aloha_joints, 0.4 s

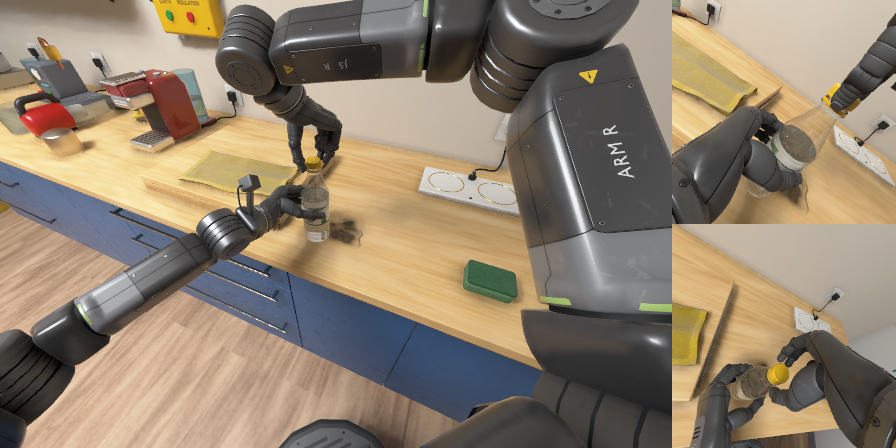R joints 128 19 -116 85 -87 102 -60, 525 -161 218, 0 0 -100, 42 -91 0, 39, tips 15 20 124, 24 74 126, 7 74 126, -10 42 61, -21 39 56. L joints 66 17 -74 90 -141 26 -77, 532 -164 98, -8 -93 -37, -100 9 0, 54, tips 15 -7 125, 21 -75 125, 4 -77 126, -12 -76 121, -28 -73 109. Torso joints 295. Head -22 42. Camera 90 -32 480, 66 -28 -70, -37 -93 1
[1.155, 0.303, -1.295, 1.566, -2.454, 0.458, -1.340, 0.56, 0.015, -0.007, 0.125, 0.021, -0.075, 0.125, 0.004, -0.077, 0.126, -0.012, -0.076, 0.121, -0.028, -0.073, 0.109, 2.234, 0.329, -2.020, 1.478, -1.513, 1.778, -1.050, 0.41, 0.015, 0.020, 0.124, 0.024, 0.074, 0.126, 0.007, 0.074, 0.126, -0.010, 0.042, 0.061, -0.021, 0.039, 0.056, 0.295, -0.383, 0.733]

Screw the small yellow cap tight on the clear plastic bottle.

[1.156, 0.303, -1.295, 1.567, -2.453, 0.459, -1.339, 0.41, 0.017, -0.039, 0.120, 0.021, -0.060, 0.122, 0.004, -0.068, 0.123, -0.012, -0.071, 0.120, -0.027, -0.073, 0.109, 2.254, 0.477, -1.977, 1.664, -1.644, 1.586, -1.370, 0.41, 0.015, 0.019, 0.125, 0.024, 0.074, 0.126, 0.007, 0.074, 0.126, -0.010, 0.042, 0.065, -0.021, 0.039, 0.059, 0.295, -0.382, 0.733]
